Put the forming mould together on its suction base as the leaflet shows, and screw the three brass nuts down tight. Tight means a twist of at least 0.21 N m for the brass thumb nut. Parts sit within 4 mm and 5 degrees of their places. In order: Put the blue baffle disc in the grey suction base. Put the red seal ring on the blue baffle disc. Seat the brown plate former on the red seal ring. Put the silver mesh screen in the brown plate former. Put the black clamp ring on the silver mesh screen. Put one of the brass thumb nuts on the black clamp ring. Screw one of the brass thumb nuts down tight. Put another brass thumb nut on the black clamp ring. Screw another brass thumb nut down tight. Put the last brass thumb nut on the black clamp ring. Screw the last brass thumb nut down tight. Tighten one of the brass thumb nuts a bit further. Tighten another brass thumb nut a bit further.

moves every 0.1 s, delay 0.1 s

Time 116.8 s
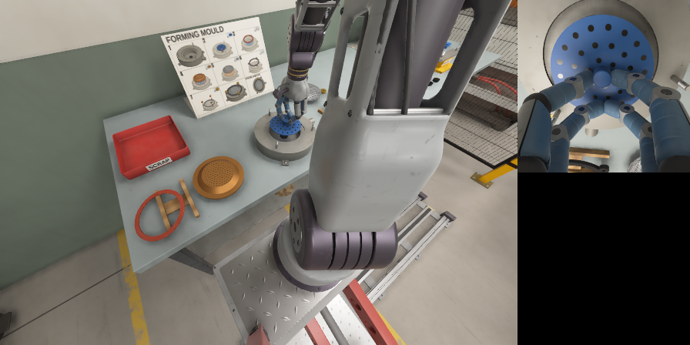C555 R527604381500600500431500572014t518484646i518514646m482506643r482494643e529474314

R500501500
Rt500513495
hold
R500501500
R501503499
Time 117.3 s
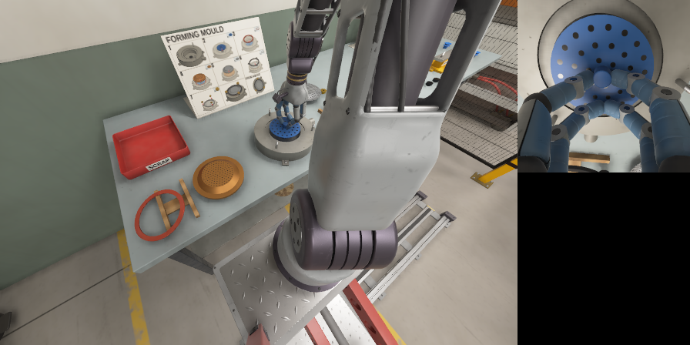C555 R526606381499600500431500573014t518484646i518514646m482506643r482494643e529474315

R501505499
R501507500
R500510500
R500513500
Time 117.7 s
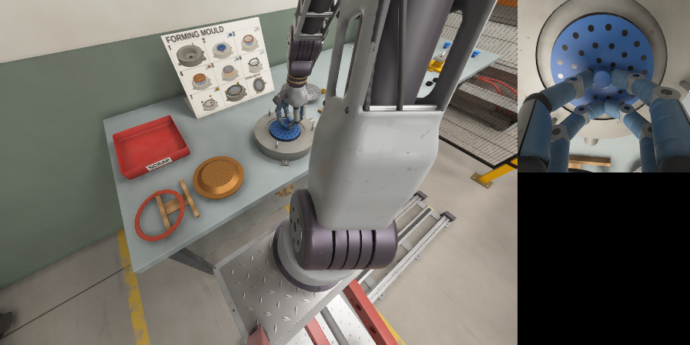C555 R527608380499600500431500573014t518484646i518514646m482506643r482494643e529475317

R500514500
R500514500
R500511500
R500508500
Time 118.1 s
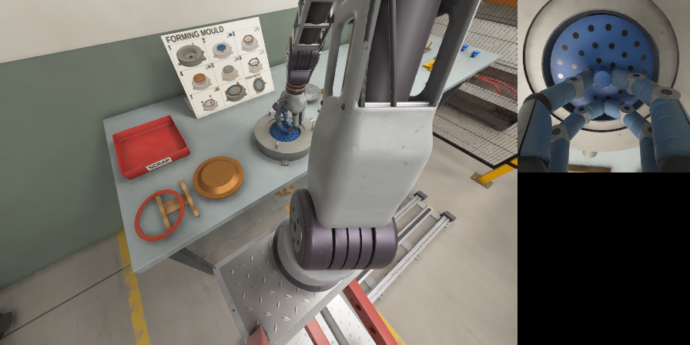C555 R527614380499600500431500573014t518484646i518514646m482506643r482494643e529477321

R500504500
R500501500
R500500500
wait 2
R500493500
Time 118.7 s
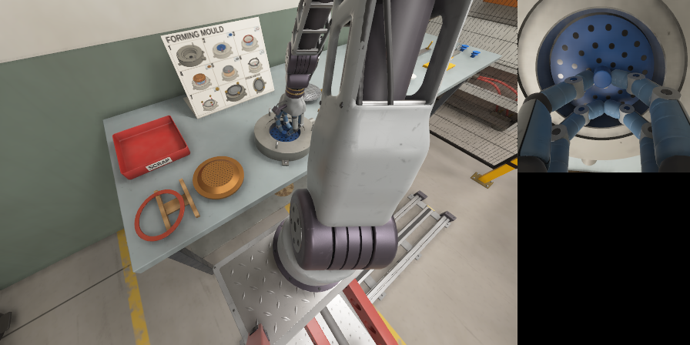C555 R527616380499600500431500573014t518484646i518514646m482506643r482494643e529478323

R500486500
R500483500
R500484500
R500484500
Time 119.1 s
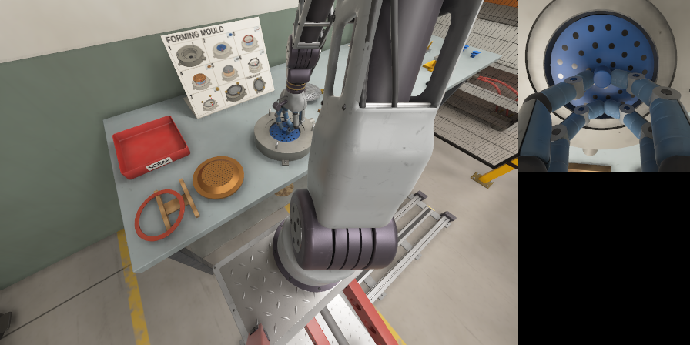C555 R527611380499600500431500572014t518484646i518514646m482506643r482494643e529476319

R500486500
R500491500
hold
hold
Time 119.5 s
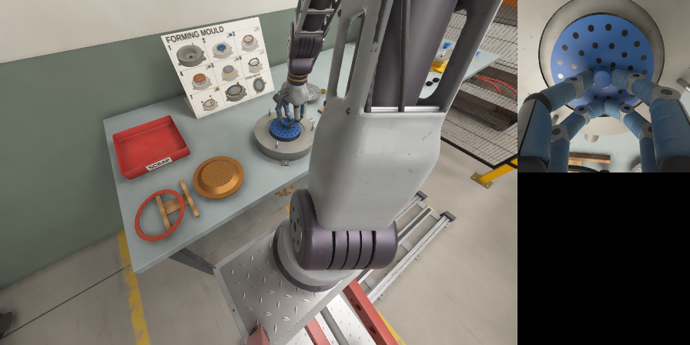C555 R527606380500600500431500572014t518484646i518514646m482506643r482494643e529474315

hold
R501502499
R501505499
R500508500
R500510500
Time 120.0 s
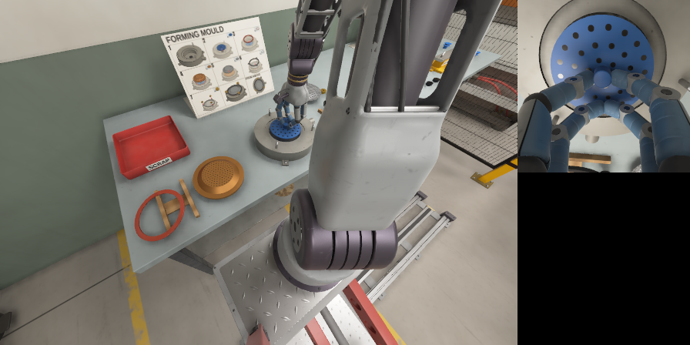C555 R527607380499600500431500573014t518484646i518514646m482506643r482494643e529474316

R500512500
R500513500
R500514500
R500513500
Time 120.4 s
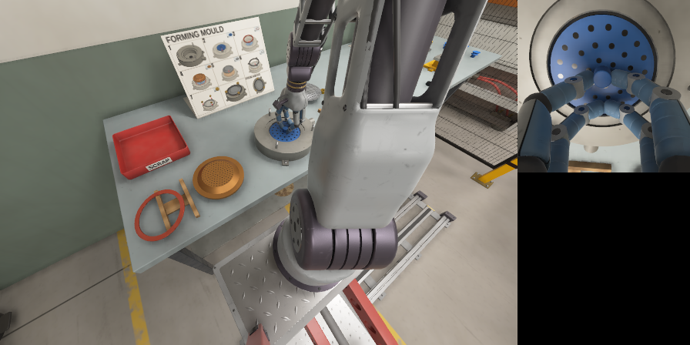C555 R527612380499600500431500573014t518484646i518514646m482506643r482494643e529476319

R500509500
R500506500
R500503500
Rt500512496r500507497
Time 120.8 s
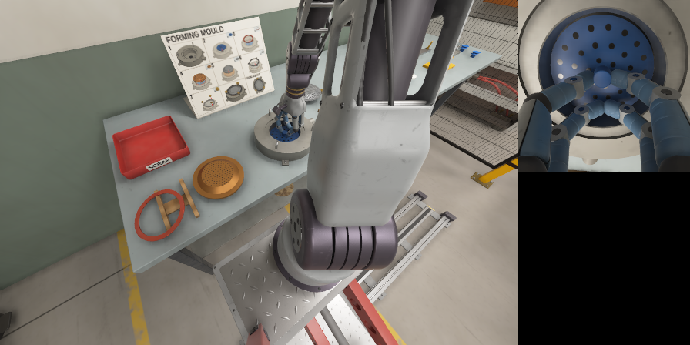C555 R527616380499600500431500573014t518484646i518514646m482506643r482494643e529478323

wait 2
Rt500506498i500491497m500496498r500504498
Rt500500499i500499500m500499500r500501500
Rt500499500i500501500m500501500r500499500
hold
Rt500499500i500501500m500501500r500499500
Ri500501500m500501500r500499500
Rt500495500i500504500m500504500r500496500
Rt500495500i500505500
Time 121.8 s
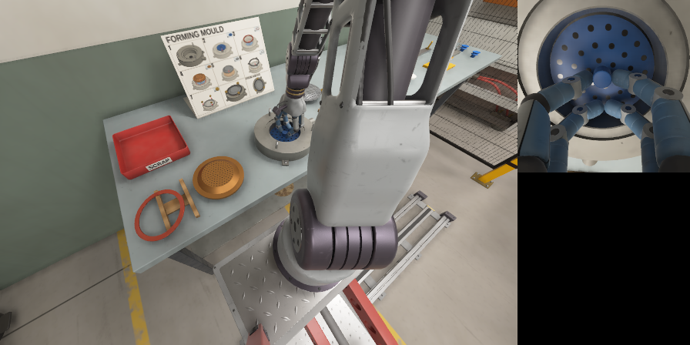C555 R527616380499600500431500573018t518482646i518516646m482508644r482492644e529478323

Rt500495500i500505500
Rt500496500i500504500
R500497500
R500490500t500499500
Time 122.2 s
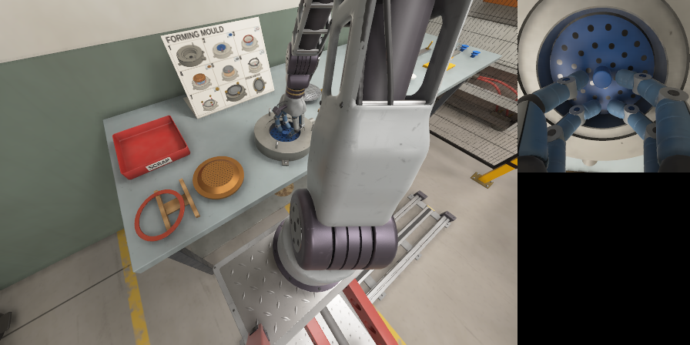C555 R527616380499600500431500572028t518476646i518521646m482511644r482489644e529478323

R500479500t500502500i500499500m500505501r500495501
R500466500t500504500i500499500m500507502r500493502
R500462499t500503500m500508502r500492502
R500468499m500506502r500494502
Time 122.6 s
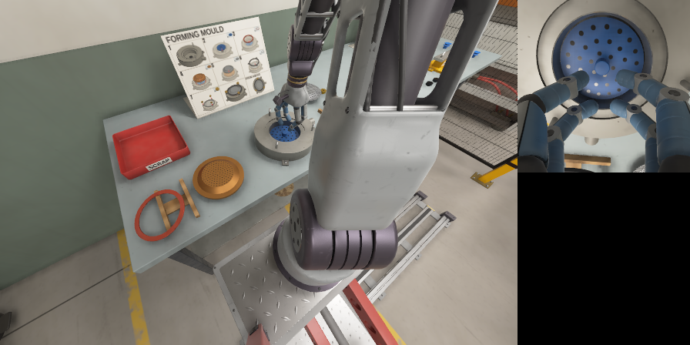C555 R527605380499600500431500572027t518478646i518521646m482516645r482484645e529474316

R500479500
R500491500r500498501
hold
hold
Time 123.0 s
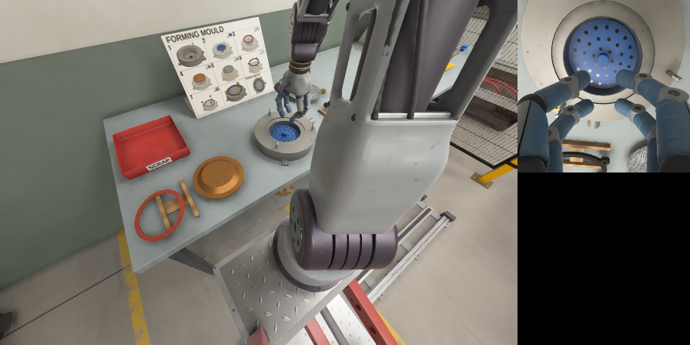C555 R527598380500600500431500572026t518479646i518521646m482520646r482480646e529472309

hold
Ri500501500m500501500r500499500
Rt500488503i500512503m500513503r500487503
Rt500461502i500540502m500540502r500460502
Rt500436491i500566491m500566491r500434491
Rt500437480i500567481m500567481r500433481
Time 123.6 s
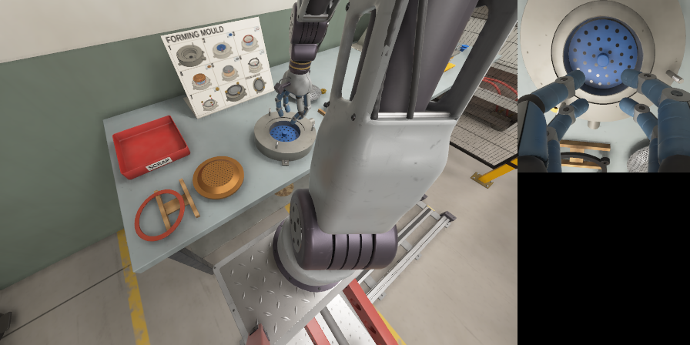C555 R527598380499600500431500573051t518466649i518533649m482533649r482467650e529472309

Rt500457480i500548479m500548479r500452479
Rt500479486r500476485
hold
Rt500495494
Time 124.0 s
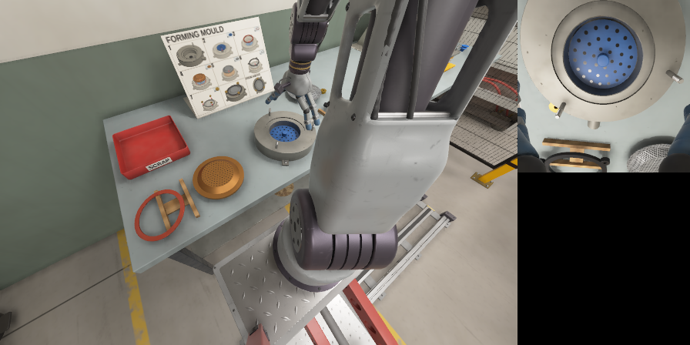C555 R527598380499600500431500573126t518405633i518600631m482599631r482400631e529472309

Rt500499498
R499499499t500501501i500498501m500499501r500502501
R492494494500501500500t500505504i500494504m500494504r500506504
R483489486500502500500t500508507i500490505m500490505r500510505
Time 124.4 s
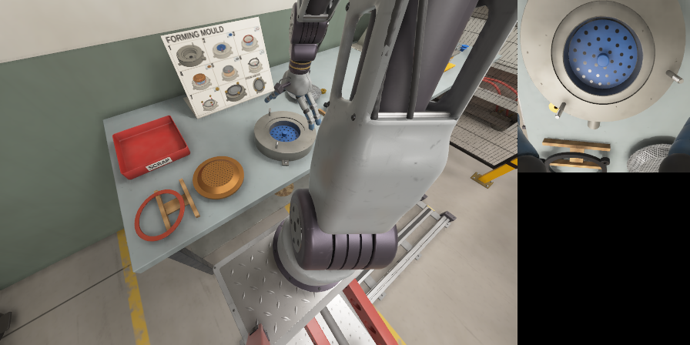C555 R527598380499600500431500573126t518400628i518602629m482602629r482398629e529472309

R473491477500502500500t500511508i500489506m500488507r500511507
R465496470500502500500t500506504i500490506m500490506r500510506
R461500467500503500500t500505504i500496502m500496503r500505503
R460501467500503500500t500503503i500496503m500496503r500504503
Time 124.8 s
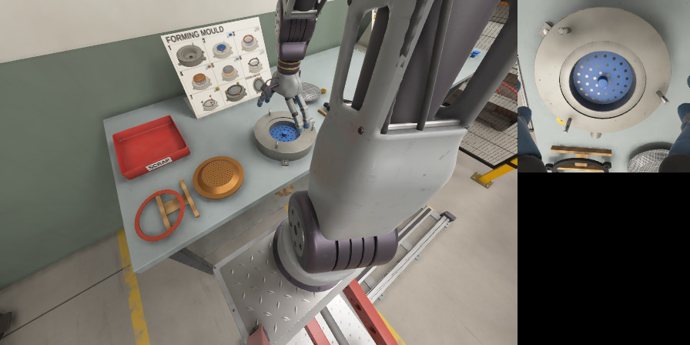C555 R516594371500600500433500575126t518410636i518590636m482590636r482410636e526469300

R460502467499503501500
R461503466499503501500t500501500i500497502m500496502r500503502
R461503467500503501500t500506502i500490505m500489505r500511505
R460502467500503501500t500501501i500500501m500501500r500501500
